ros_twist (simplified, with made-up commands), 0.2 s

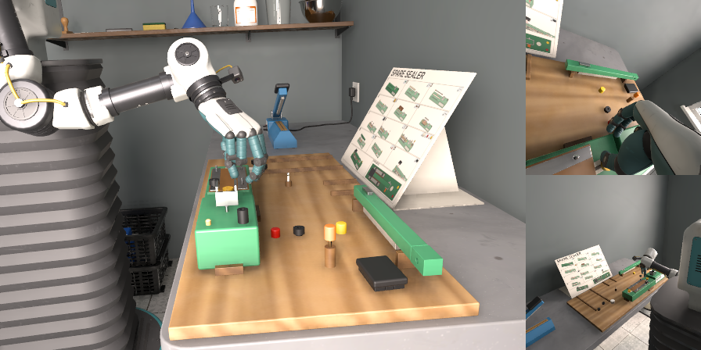R 459 -406 112, 0 0 -100, 65 -76 -1, 29, tips 15 25 125, 23 68 126, 6 69 125, -10 40 66, -22 39 60. Base. Camera 377 -1151 315, 15 95 -27, 99 -17 -5

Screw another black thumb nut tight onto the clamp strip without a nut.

twist: {linear: {x: 0.174, y: -0.190, z: -0.056}, angular: {x: 0.00, y: 0.00, z: 0.02}}
gripper: {position: 0.029}
thumb: {thumb_x: 0.000, thumb_y: 0.000, thumb_z: 0.000}
index: {index_x: 0.000, index_y: 0.000, index_z: 0.000}
middle: {middle_x: 0.000, middle_y: 0.000, middle_z: 0.000}
ring: {ring_x: 0.000, ring_y: 0.000, ring_z: 0.000}
little: {little_x: 0.000, little_y: 0.000, little_z: 0.000}
cmd_vel: {linear: {x: 0.000, y: 0.000}, angular: {z: 0.00}}
